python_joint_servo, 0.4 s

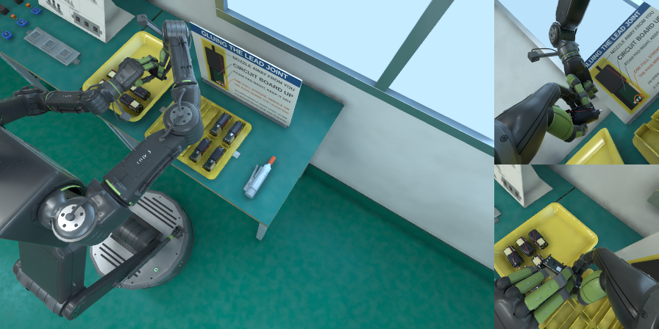R joints 90 10 -88 56 104 -73 34, 549 40 962, -55 22 -80, 81 36 -46, 27, tips 15 25 124, 24 67 125, 6 67 125, -9 40 58, -21 40 53. L joints 34 31 -58 122 -32 -62 59, 530 61 968, 80 -4 -59, -57 24 -79, 38, tips 15 -20 124, 24 -73 125, 7 -73 125, -10 -42 56, -22 -42 51. Torso joints 393. Base. Camera 145 -580 1797, 30 20 -93, 55 -84 0
right.servo_j([1.579, 0.171, -1.541, 0.982, 1.808, -1.277, 0.595])
right.gripper.move(0.027)
right.move_thumb(0.015, 0.025, 0.124)
right.move_index(0.024, 0.067, 0.125)
right.move_middle(0.006, 0.067, 0.125)
right.move_ring(-0.009, 0.040, 0.058)
right.move_little(-0.021, 0.040, 0.053)
left.servo_j([0.589, 0.539, -1.015, 2.135, -0.561, -1.078, 1.022])
left.gripper.move(0.038)
left.move_thumb(0.015, -0.020, 0.124)
left.move_index(0.024, -0.073, 0.125)
left.move_middle(0.007, -0.073, 0.125)
left.move_ring(-0.010, -0.042, 0.056)
left.move_little(-0.022, -0.042, 0.051)
torso.move(0.393)
base.move(0.000, 0.000, 0.000)

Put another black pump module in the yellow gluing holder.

right.servo_j([1.576, 0.168, -1.541, 0.975, 1.807, -1.276, 0.589])
right.gripper.move(0.012)
right.move_thumb(0.016, 0.041, 0.120)
right.move_index(0.023, 0.058, 0.123)
right.move_middle(0.005, 0.059, 0.122)
right.move_ring(-0.010, 0.042, 0.056)
right.move_little(-0.021, 0.040, 0.052)
left.servo_j([0.587, 0.539, -1.014, 2.148, -0.560, -1.088, 1.016])
left.gripper.move(0.050)
left.move_thumb(0.015, -0.015, 0.125)
left.move_index(0.024, -0.079, 0.125)
left.move_middle(0.007, -0.078, 0.125)
left.move_ring(-0.010, -0.042, 0.060)
left.move_little(-0.021, -0.041, 0.054)
